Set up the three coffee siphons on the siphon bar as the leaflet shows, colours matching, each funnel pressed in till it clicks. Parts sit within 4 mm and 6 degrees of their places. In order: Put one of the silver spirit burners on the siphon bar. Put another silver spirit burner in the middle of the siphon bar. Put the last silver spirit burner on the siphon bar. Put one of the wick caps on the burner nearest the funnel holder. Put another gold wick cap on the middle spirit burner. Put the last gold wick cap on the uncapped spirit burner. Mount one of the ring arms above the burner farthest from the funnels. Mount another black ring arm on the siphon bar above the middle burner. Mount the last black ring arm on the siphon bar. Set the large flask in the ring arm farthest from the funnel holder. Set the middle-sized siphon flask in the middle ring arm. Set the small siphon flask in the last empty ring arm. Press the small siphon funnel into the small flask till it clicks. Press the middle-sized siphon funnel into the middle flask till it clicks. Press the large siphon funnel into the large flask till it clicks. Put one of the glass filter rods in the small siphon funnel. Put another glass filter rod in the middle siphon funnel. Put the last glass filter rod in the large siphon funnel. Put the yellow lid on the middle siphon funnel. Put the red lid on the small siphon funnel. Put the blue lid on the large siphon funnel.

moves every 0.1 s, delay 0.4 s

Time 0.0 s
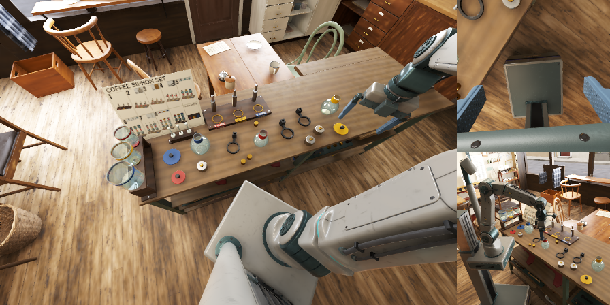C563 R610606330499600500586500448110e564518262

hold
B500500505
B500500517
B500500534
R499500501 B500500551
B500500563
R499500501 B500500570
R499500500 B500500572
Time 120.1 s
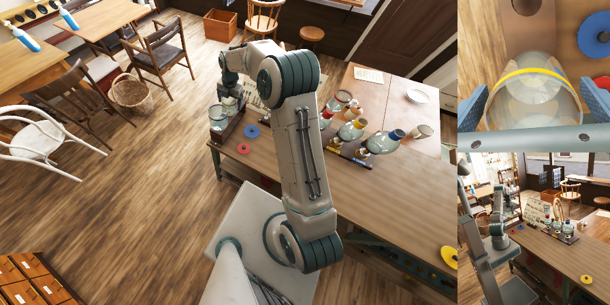C563 R502648392500600500586500448101e529552317

R500500500500500500490
R500500500500500500490
hold
hold
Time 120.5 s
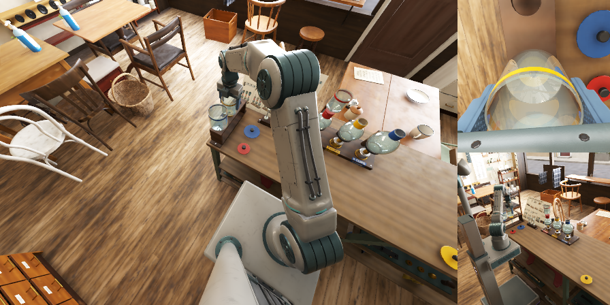C563 R502648392500600500586500448080e529552317

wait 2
R500491500
R500481500
R501469500
R501464499
R500461500
R501461499
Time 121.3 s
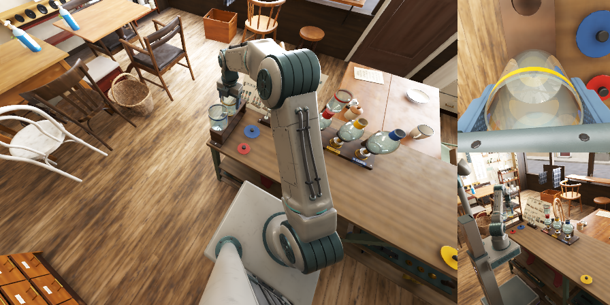C563 R502646392500600500586500448080e529552316

R507461495
R516464489
R528470481
R539477475
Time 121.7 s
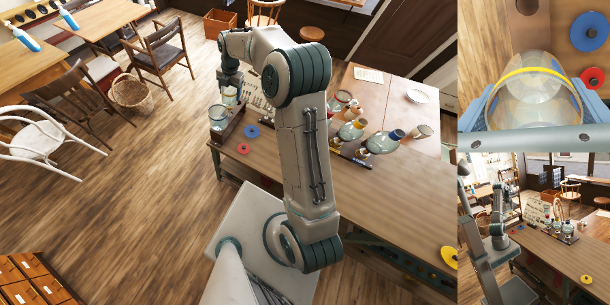C563 R502631392500600500586500448080e531547313

R546482473
R548485473
R548487474
R549487475
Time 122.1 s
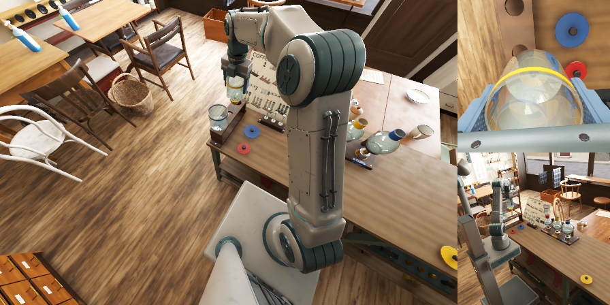C563 R512616385500600501586500449080e537536303

R550486477
R551486479
R551487481
R552487482
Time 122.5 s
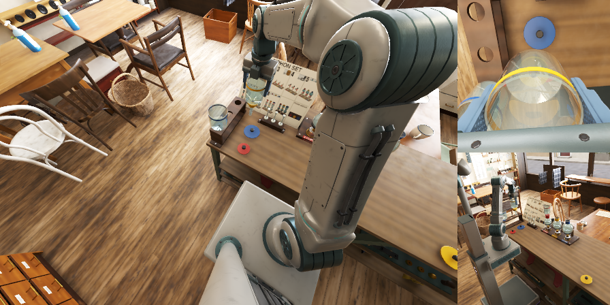C563 R532611374500600501586500449080e546527290

R553486483500500499500
R553486484
R553486486
R553487488
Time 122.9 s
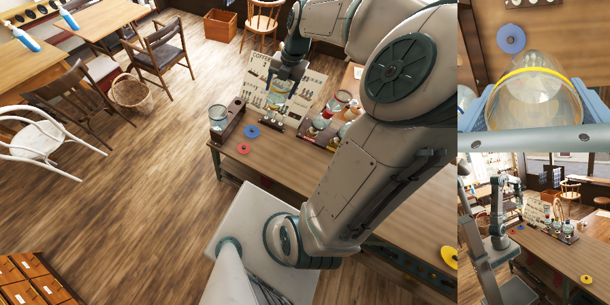C563 R551606367500600501586500449080e551523283

R554487491
R554487492
R554486493
R554486495
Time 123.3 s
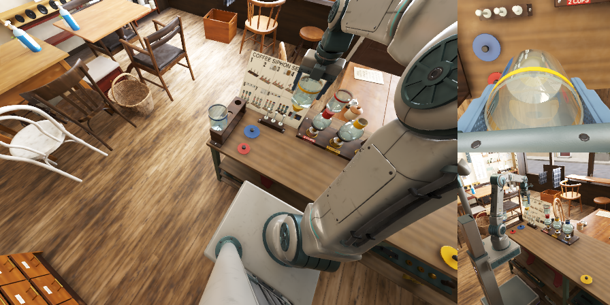C563 R576600360500600501586500449080e557521276

R555487497
R555488499
R555488500
R554487501501500499500
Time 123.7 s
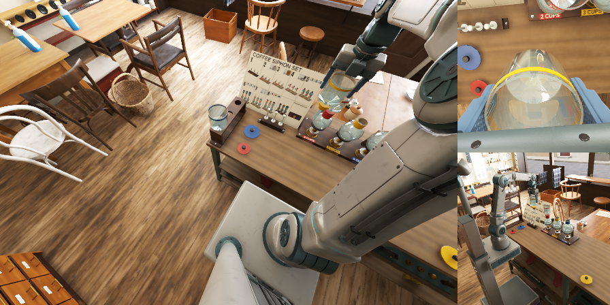C563 R598594357500600501586500449080e563522277

R554489503
R553493504
R549503505
R540513505
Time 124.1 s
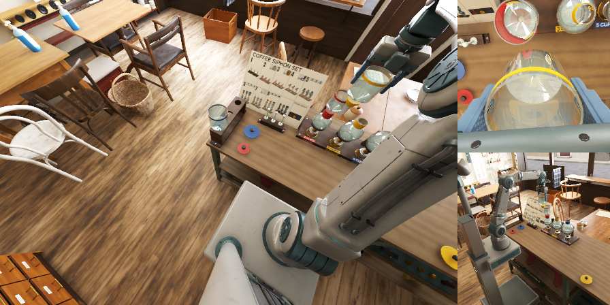C563 R621589357500600501586500449080e572526284

R525518504
R511518502
R502511501
R500504500
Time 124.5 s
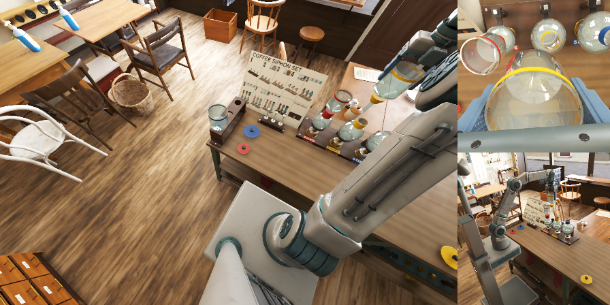C563 R641590359500600502586500449080e584535291

R500500500
hold
R501500499
R506504495
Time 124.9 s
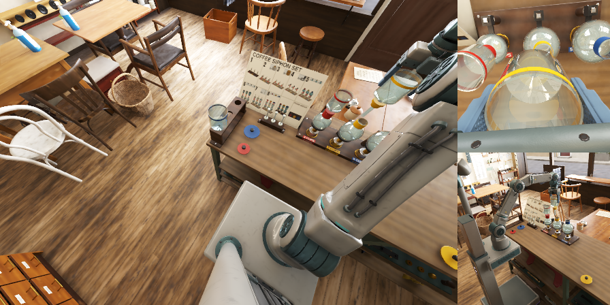C563 R645595360501600502586500449080e586536293

R512510491500500499500
R511518492
R507524495
R503529498501500500500
R502531500
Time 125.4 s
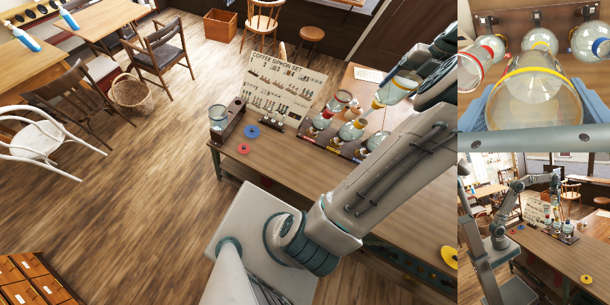C563 R647597358501600502586500449080e587536292

R501529500
R500525501
R499519500
R500514500
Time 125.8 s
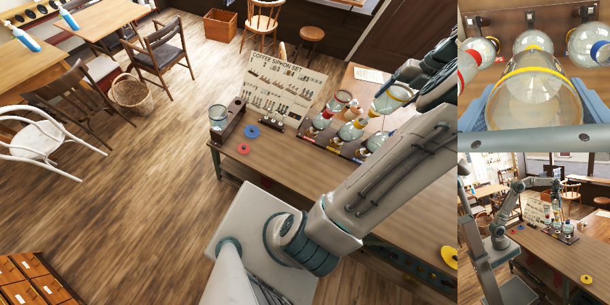C563 R649609357502600503586500449080e588537292

R500511500
R500511500
R500506500
hold
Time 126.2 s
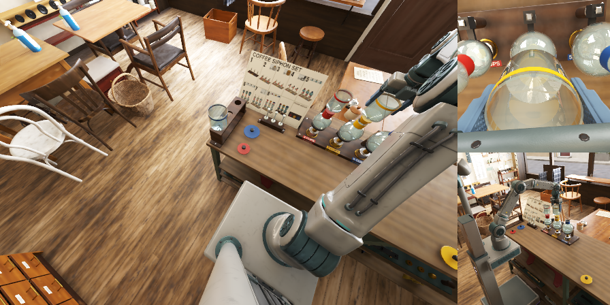C563 R649617357502600503586500449080e589538293

hold
R500504500
R500507500
R501510501
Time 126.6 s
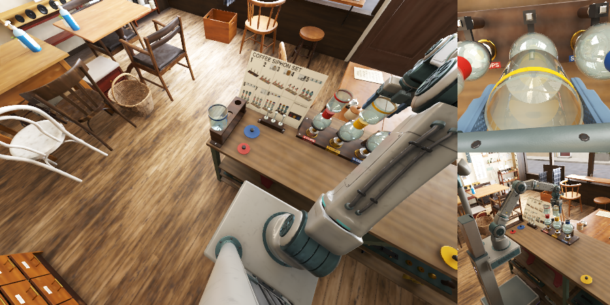C563 R649620357502600503586500449080e589539294

R501513501
R501514501
hold
R501509501
R501504501
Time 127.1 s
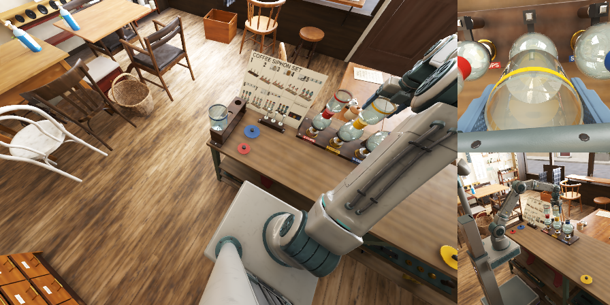C563 R649621357502600503586500449080e590539295

R501501501
R500499500
R500499500
hold
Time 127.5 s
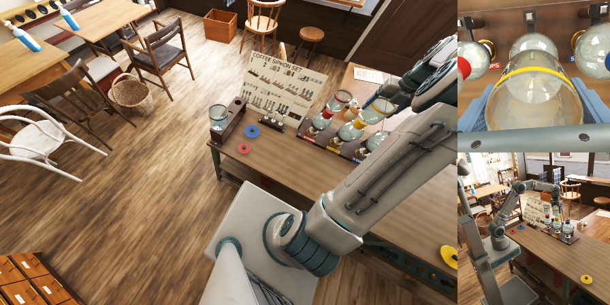C563 R649621357502600503586500449080e590539294

hold
R501500500500500500515
hold
R500500500
hold
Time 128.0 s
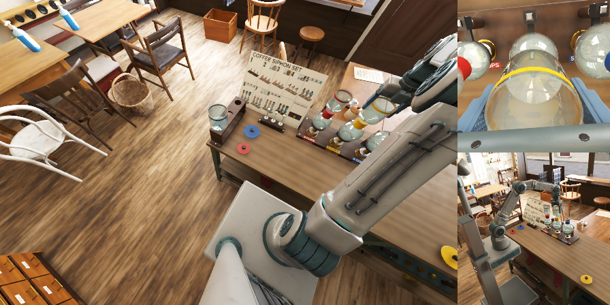C563 R649620357501600503586500449080e589539294

R499495500
R500486500
R500475500
R500466499
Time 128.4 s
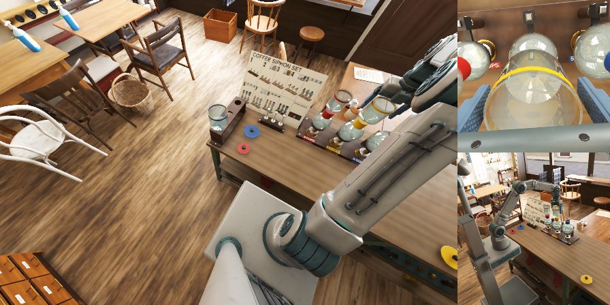C563 R649621357501600503586500449095e589539294

R495463500
R486464501
R471472503
R456485503
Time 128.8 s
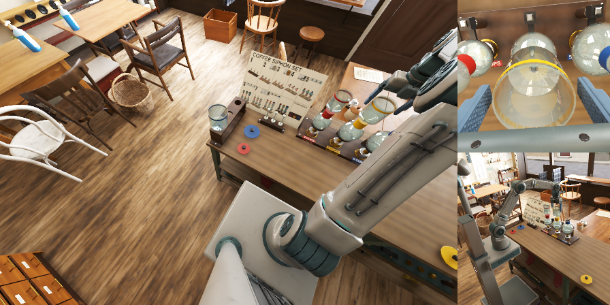C563 R649611357502600503586500449095e588537293

R447498504e468483491
R444506505
R443510505499500500515
R444510504
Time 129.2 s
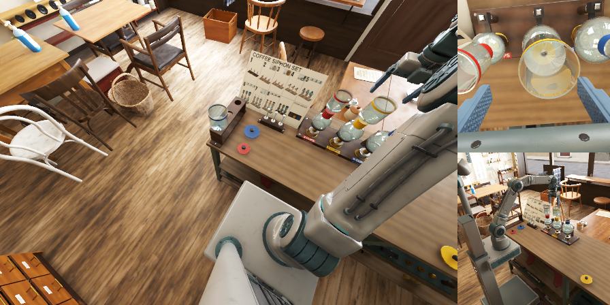C563 R641600358502600503586500449095e584534290

R444510505
R444510505500500501500
R443511505
R443510505
